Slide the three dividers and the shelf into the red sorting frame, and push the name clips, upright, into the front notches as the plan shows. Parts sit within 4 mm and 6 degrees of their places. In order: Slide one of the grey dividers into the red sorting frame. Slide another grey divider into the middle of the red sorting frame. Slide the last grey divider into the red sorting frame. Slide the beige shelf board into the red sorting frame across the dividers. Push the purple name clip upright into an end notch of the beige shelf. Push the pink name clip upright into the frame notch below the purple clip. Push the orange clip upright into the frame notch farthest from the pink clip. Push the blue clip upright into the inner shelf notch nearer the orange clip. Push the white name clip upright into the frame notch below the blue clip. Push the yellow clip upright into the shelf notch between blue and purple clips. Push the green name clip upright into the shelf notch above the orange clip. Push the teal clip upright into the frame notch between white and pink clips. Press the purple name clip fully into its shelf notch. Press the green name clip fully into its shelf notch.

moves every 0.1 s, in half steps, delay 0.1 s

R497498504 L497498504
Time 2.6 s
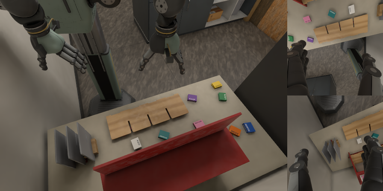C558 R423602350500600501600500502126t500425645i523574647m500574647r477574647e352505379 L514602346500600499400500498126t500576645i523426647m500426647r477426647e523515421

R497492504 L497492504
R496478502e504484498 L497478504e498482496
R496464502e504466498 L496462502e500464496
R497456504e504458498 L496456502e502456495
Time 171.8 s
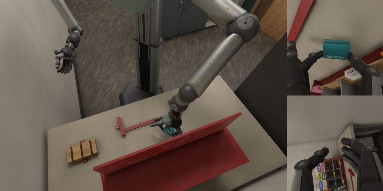C558 R369669409480517404503598517030t500476644i523523646m500523647r477523647e353602517 L531696318488598482579498439051t500536645i523410639m500467646r477410639e585580370

L596502554505584497500
L595502553504582500500i500505503
L594502555504582503500
L596502554503582505500
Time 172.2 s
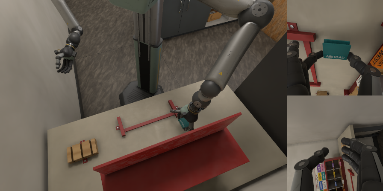C558 R370669409480517404503598517030t500476644i523523646m500523647r477523647e353602517 L554697331483598497521501402051t500536645i523415642m500467646r477412641e597573380

L593502554502580508500i500502501r500499499
L594508555501580511500
L582514549500572512500
L551528531500544509500i500502501
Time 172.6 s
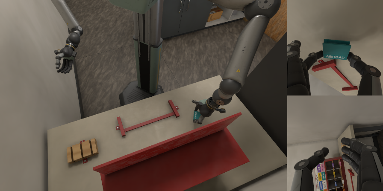C558 R370669409480517404503598517030t500476644i523523646m500523647r477523647e353602517 L572698341479597509469502405051t500536645i523417643m500467646r477414642e600571384

L519538514500518504500
L502528504
L499508503
L499498503499500498500
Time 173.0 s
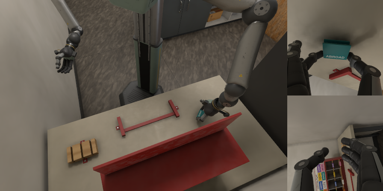C558 R370669408480517404503598517030t500476644i523523646m500523647r477523647e353602517 L579704345477596513450500413051t500536645i523418644m500467646r477415643e598574382

hold
hold
L498498501
hold
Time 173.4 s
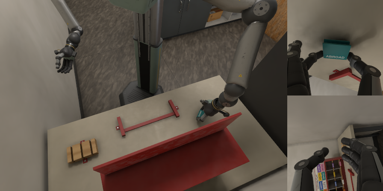C558 R370669409480517404503598517030t500476644i523523646m500523647r477523647e353602517 L579704345478597513450500413051t500536645i523418644m500467646r477415643e598574382

L497498499
L497498499
hold
hold
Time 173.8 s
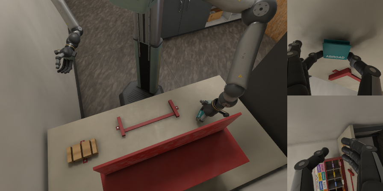C558 R370669408480517404503598517030t500476644i523523646m500523647r477523647e353602517 L579704344478597513450500413051t500536645i523418644m500467646r477415643e598574382

hold
L499504503499500498500
L498510501498500496500
L498512501499500494500
L499512503499498494500
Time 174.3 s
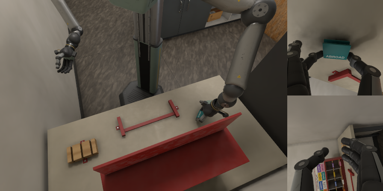C558 R370669409480517404503598517030t500476644i523523646m500523647r477523647e353602517 L579706344479597513450500413051t500536645i523418644m500467646r477415643e597575382

hold
hold
hold
hold
hold
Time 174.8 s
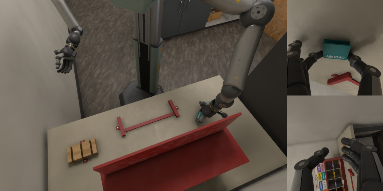C558 R370669409480517404503598517030t500476644i523523646m500523647r477523647e353602517 L579708344481598512451501413051t500536645i523418644m500467646r477415643e597575381

L500498504
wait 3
L501498502t500495500m500507499r500498499
Lt500501500m500501500r500499500
Lm500499500
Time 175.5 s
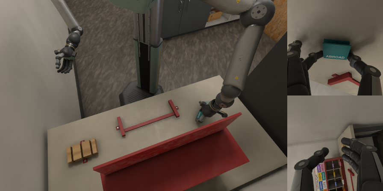C558 R370669408480517404503598517030t500476644i523523646m500523647r477523647e353602517 L579708345481598512451501413051t500536645i523418644m500467646r477415643e597575381

L499500503
Lt500501500m500499500r500501500
L499498503i500499499m500499500r500499500
Lt500505500i500496498m500494500r500498499
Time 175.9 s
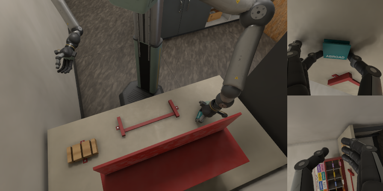C558 R370669408480517404503598517030t500476644i523523646m500523647r477523647e353602517 L579708345481598512451501413055t500538645i523418644m500465647r477416643e597575381

Lt500508500i500488493m500491500r500490493
Lt500508500i500487491m500491500r500487491
L499494503i500489493
L499472503499498498500i500491493r500490492
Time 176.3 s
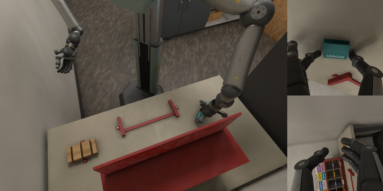C558 R370669408480517404503598517030t500476644i523523646m500523647r477523647e353602517 L579708345481598512451501413068t500544645i523409638m500458647r477408638e597575381

L498452501500490496500i500492494
L499454503502464487500i500494495
L496468505500436479500r500498498
L494478506498424476500
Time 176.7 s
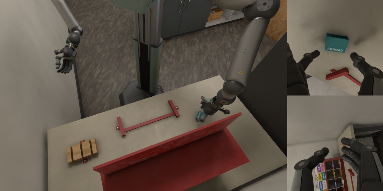C558 R370669409480517404503598517030t500476644i523523646m500523647r477523647e353602517 L579700345486599509469504405073t500546645i523398630m500455647r477399630e601570386

L493484504496422477500
L494486506495422478500
L493486504491422480500
L494486506488422482500
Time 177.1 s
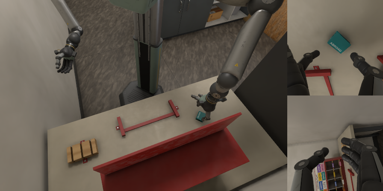C558 R370669409480517404503598517030t500476644i523523646m500523647r477523647e353602517 L578697345498600502520502402073t500546645i523398630m500455647r477398629e602568387

L494488506484422484500
L494490506482420485500
L494492506481422486500
L494494506475422488500
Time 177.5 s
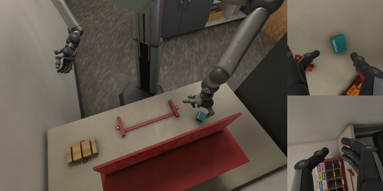C558 R370669409480517404503598517030t500476644i523523646m500523647r477523647e353602517 L577695346512599494570487430073t500546645i523398630m500455647r477398629e602567387

L494498506474422489500
L494500506472424490500
L494502506468424492500
L494504506465424494500e477522471
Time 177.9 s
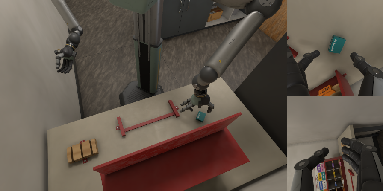C558 R370669409480517404503598517030t500476644i523523646m500523647r477523647e353602517 L576694346526595486594472483073t500546645i523398630m500455647r477398629e600570385

L493506504463426495500e474520466
L494506501460428497500
L497508506458430498500
L497506506454432500500
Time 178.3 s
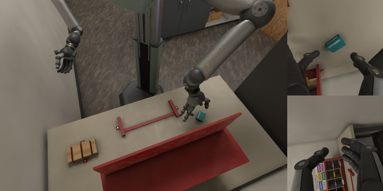C558 R370669408480517404503598517030t500476644i523523646m500523647r477523647e354602517 L575696346541588477583475550073t500546645i523398630m500455647r477398629e593576377

L496506505455436502500
L496506505463448502500
L497504504473464501500
L499500503485480502500
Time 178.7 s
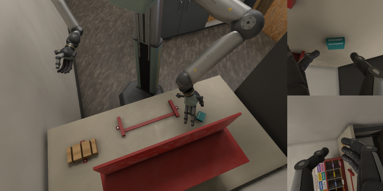C558 R370669409480517404503598517030t500476644i523523646m500523647r477523647e354602517 L574697347551581471555496584073t500546645i523398630m500455647r477398629e587583373

L499498503
hold
hold
L501500502
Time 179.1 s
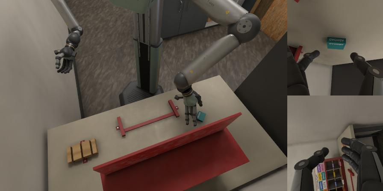C558 R370669409480517404503598517030t500476644i523523646m500523647r477523647e353602517 L574697347552580470550500587073t500546645i523398630m500455647r477398629e587583372

hold
L503506501t500497500m500504500
L506520499t500495500m500505500
L507532501m500505500
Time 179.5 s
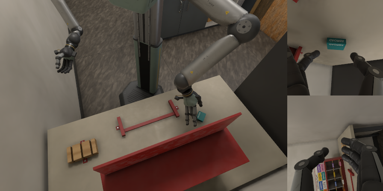C558 R369669409480517404503598517030t500476644i523523646m500523647r477523647e353602517 L574698347552580470550500587071t500546645i523398630m500457647r477398629e586583372

L506536499t500495500m500505500
L504534500500500500500t500495500m500505500
L503532501t500495500m500505500
L499522503t500495500m500505500
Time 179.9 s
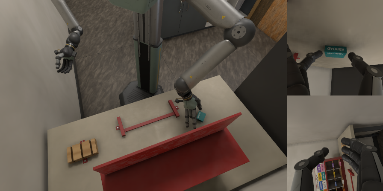C558 R370669409480517404503598517030t500476644i523523646m500523647r477523647e353602517 L576706346552580470550500587060t500540645i523398630m500463647r477398629e584587372

Lt500495500m500505500e489502492
Lt500495500m500505500
Lt500499500m500502500
Lt500496499i500501501m500507498r500502502
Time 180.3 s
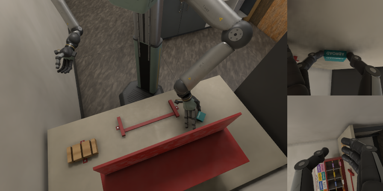C558 R370669409480517404503598517030t500476644i523523646m500523647r477523647e353602517 L575708346552580470550500587053t500537645i523398630m500466647r477398629e582588370

Lt500493498i500504503m500513497r500506505
L501486502t500491498i500508506m500514497
L501462502t500490499r500506505
L484444493500502500500i500506505m500514498r500506505
